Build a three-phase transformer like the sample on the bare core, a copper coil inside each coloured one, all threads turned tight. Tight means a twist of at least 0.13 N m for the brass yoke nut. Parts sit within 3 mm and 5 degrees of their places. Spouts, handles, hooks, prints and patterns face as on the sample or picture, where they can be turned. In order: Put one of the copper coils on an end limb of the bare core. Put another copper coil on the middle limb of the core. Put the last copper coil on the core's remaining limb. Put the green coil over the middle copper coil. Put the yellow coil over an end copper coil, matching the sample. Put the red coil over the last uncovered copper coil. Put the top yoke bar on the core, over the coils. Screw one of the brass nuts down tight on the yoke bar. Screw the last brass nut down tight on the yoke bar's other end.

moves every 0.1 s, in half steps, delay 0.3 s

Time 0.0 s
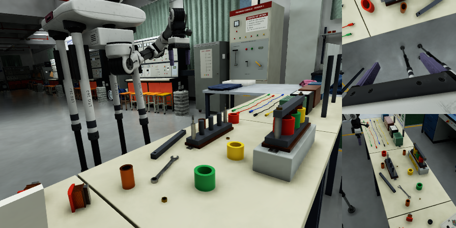C514 R512503508500600500429500430110e479476587

hold
B504503500
B515510500
B529518500
B540524500
B542526499
B535522499
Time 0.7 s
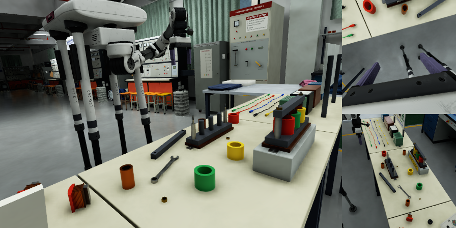C514 R518503507501600500429501430110e485476585

B521514500
hold
hold
hold
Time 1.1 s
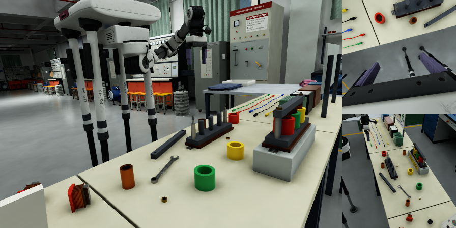C514 R535504503500600500429500430110e500476582

hold
hold
hold
hold
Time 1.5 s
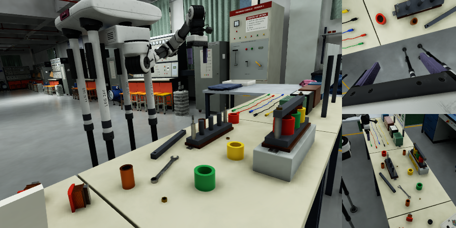C514 R535503503500600500429500430110e502476581

R498514485500494500460e496478496
R498532466500484500460e495460490
R496552442500474500460e512458481
R495568428500468500500e541476467
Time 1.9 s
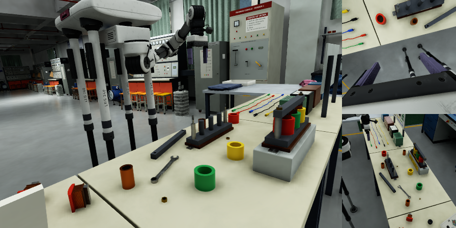C514 R535504502500600500430500429110e501475581

R493578418500466500460e563496457
R494580417499464499473
R493582418499462499500
R495584422499462499500
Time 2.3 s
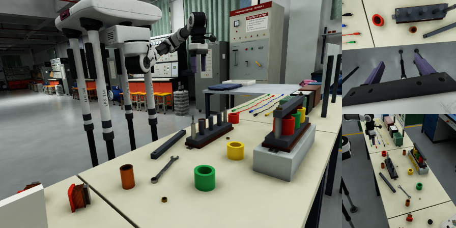C514 R534515491500600501444501417074e505469577

R493590430500462500500
R497594438499464499500
R496592453499466499500
R497582470497472500500
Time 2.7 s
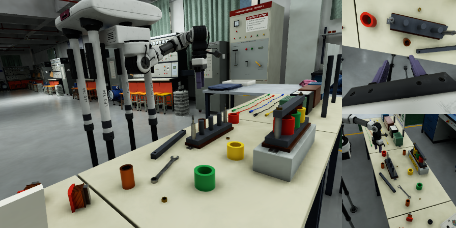C514 R533535473500600501471501404055e522469562

R498560485499482501500
R500536494
R500516497
R500504500
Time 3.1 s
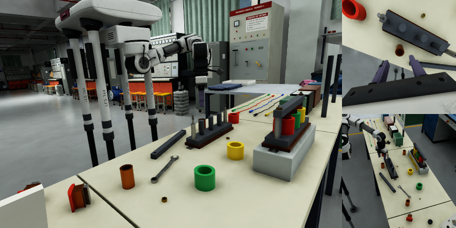C514 R532551466500600500489500401055e530472555

hold
hold
hold
R500512500
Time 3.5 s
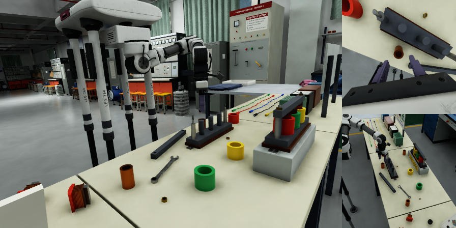C514 R532554466500600500491500400055e531475554

R500528500
R499548501
R499562501
R499564501
R499554501
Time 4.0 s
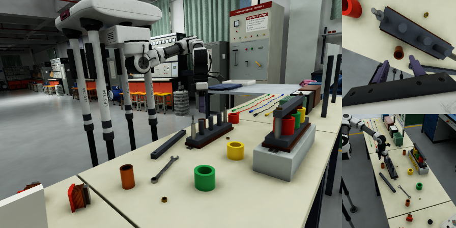C514 R532556466500600500491500400055e532476554

R500538500500500497500
R500524500
R500512500500500500500
hold
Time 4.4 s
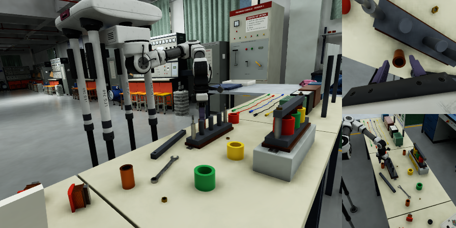C514 R532568466500600500491500400055e534482552

hold
hold
R499498499500500500460
R500498500500500500460
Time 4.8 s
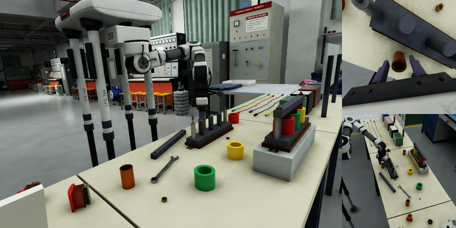C514 R532572466500600500491500400055e535484552

R500500500500500500460
hold
R500500500500500500460
R500500500500500500466
hold
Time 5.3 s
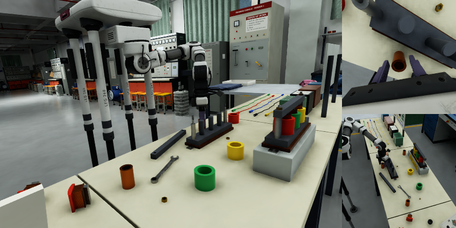C514 R532572466500600500491500400042e535484552

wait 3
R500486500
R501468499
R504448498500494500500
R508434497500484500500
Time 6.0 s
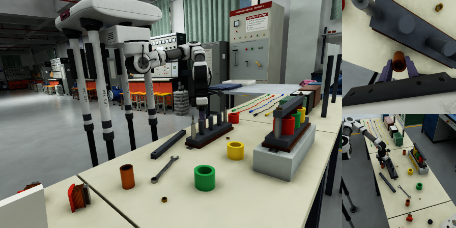C514 R532571466500600500491500400034e535483552

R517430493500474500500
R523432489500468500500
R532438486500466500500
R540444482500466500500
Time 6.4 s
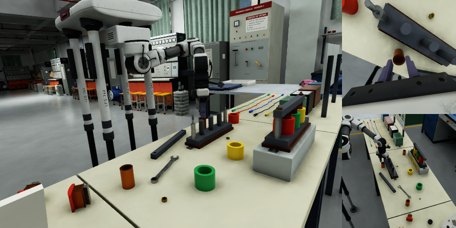C514 R533560465500600500498500400035e533478553

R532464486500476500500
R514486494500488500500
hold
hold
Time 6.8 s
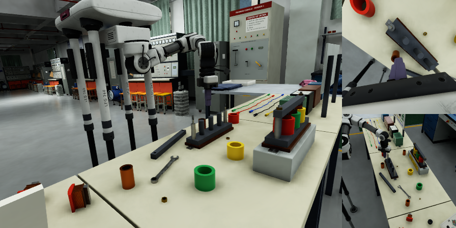C514 R540548462500600500522500402000e532472551

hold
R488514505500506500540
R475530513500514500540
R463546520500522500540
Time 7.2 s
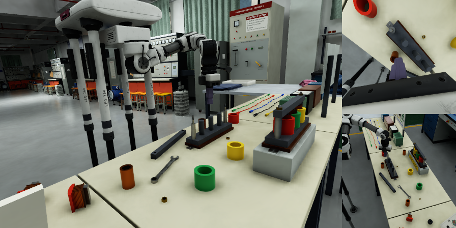C514 R540547462500600500524500403000e532471550

R460552520500524500540
R470544513500518500538
R483528507500510500500
R494512503
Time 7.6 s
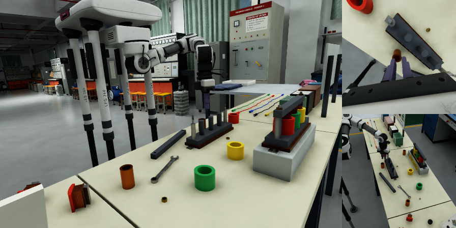C514 R534555465500600500512500401031e532474553

R499504501
hold
hold
hold
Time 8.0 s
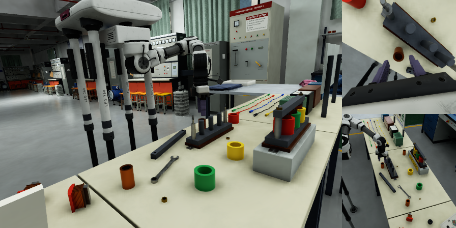C514 R532559466500600500507500400054e532476553

R500516500
R500532503
R501548501
R500554500
R499546499
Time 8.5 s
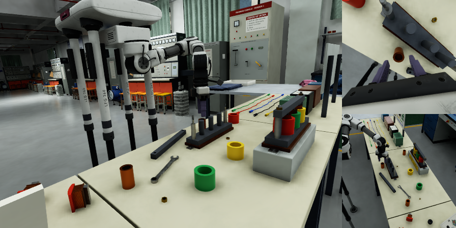C514 R532562466500600500507500400054e533478553

R499530501
hold
hold
R500500500
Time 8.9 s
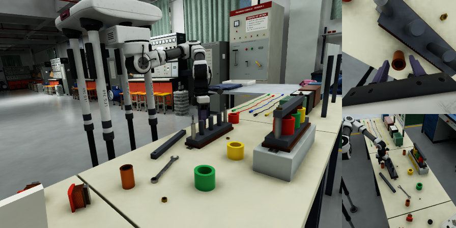C514 R532571466500600500507500400054e535483552

hold
R500500500499500501460
R500500500499500501460
R500500500500500500460
hold
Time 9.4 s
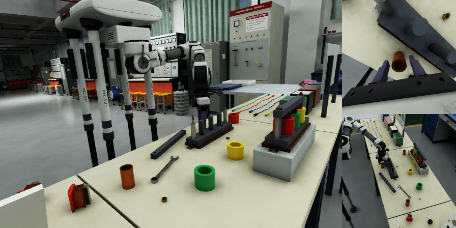C514 R532572466500600500507500400054e535483552

R500500500500500500460
R500500500500500500490
R500500500500500500490
R500500500500500500490
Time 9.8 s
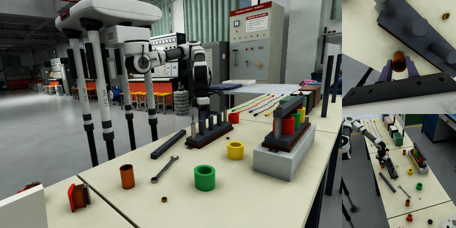C514 R532572466500600500507500400034e535483552

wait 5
R501486499
R501468499500498500500
R506446497500492500500
R508432497500484500500
R517428493500476500500
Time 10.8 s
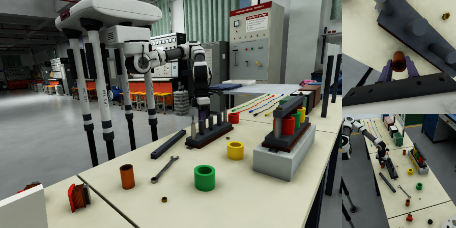C514 R532570466500600500507500400034e534481552

R523432489500468500500
R532438486500464500500
R539444481500464500500
R546452476500464500500
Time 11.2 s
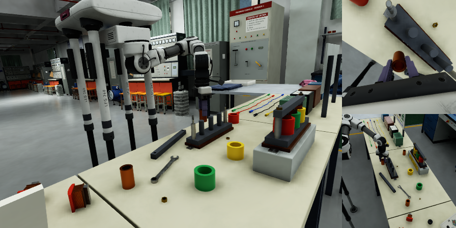C514 R534557465500600500520500402034e532474553

R551460473500466500500
R550478475500470500500
R544496481500474500500
R526510489500484500500
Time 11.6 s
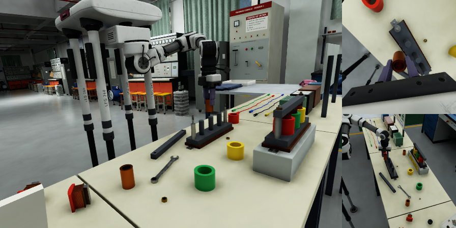C514 R543546461500600500545500411034e532469549

R510514495
hold
hold
hold
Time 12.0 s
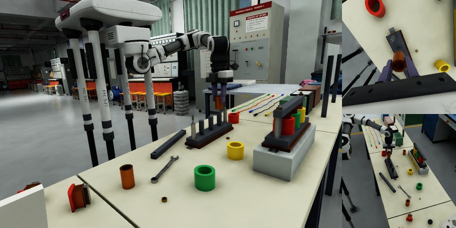C514 R550545457499600500558500419034e535469545

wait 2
R499508501
R497516500501500499500
R499516499
R499512499
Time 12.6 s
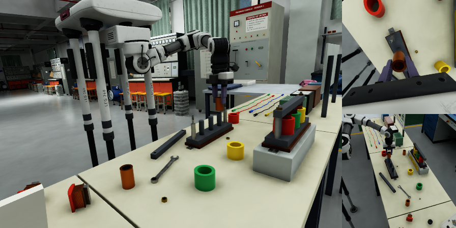C514 R550546457500600500558500419034e535470545

R500512500
R500516500
R500526500
R500536500
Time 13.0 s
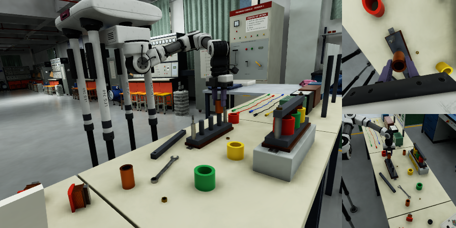C514 R550549457500600500558500419034e535471545

R500546500
R500550500
R500544500
R500530500
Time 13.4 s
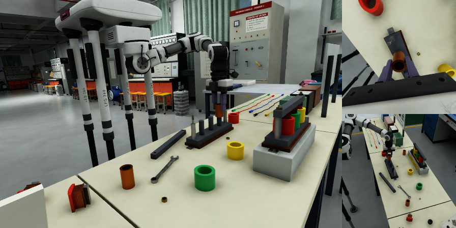C514 R550554457500600500558500419034e536473544

R500516500
R500506500
hold
hold
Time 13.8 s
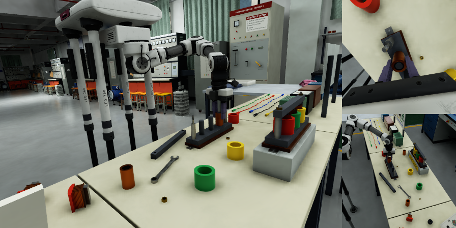C514 R550563457500600500558500419034e538478543

R500502500500500500513
hold
hold
hold
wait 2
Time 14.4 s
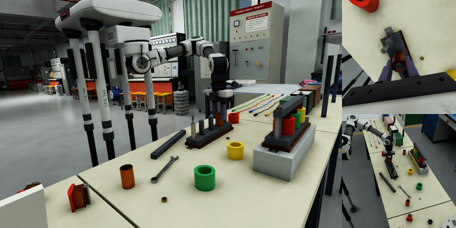C514 R550564457500600500558500419046e538478543

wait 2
R500480500
R500458500500498500508
R513434498500492500500
R531426493500484500500
R563454484500478500500
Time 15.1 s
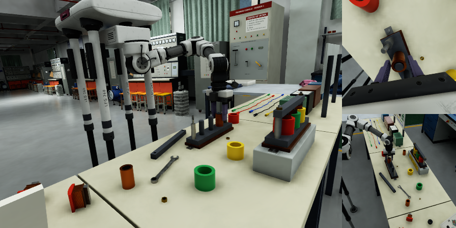C514 R550562457500600500558500419047e538476544

R589492476500476500500
R603516472500476500500
R605520470500474500500
R605520470500474500500
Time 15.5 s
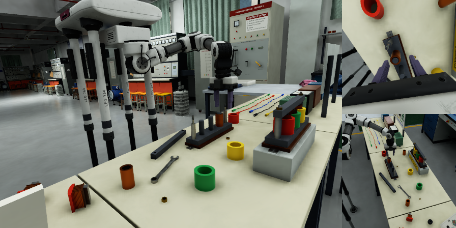C514 R559551455500600500567500426055e538473540

R606520472501474499500
R606522472500474497500
R603520472500474497500
R594518474499478499500
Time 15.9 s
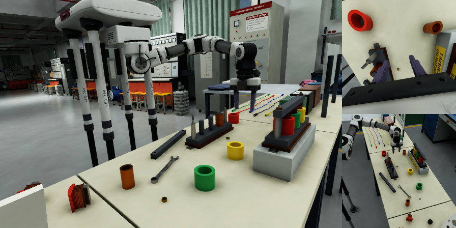C514 R577554450499600500578501438055e543477532

R578516479501482499500
R556514486501488499500
R532508491500492497500
R514504496
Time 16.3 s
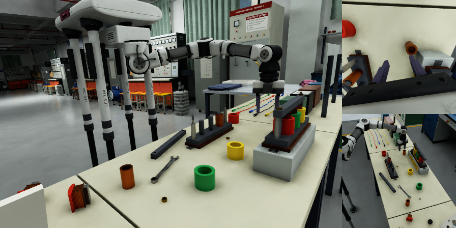C514 R600558443499600500589501454055e548486514

hold
hold
hold
hold
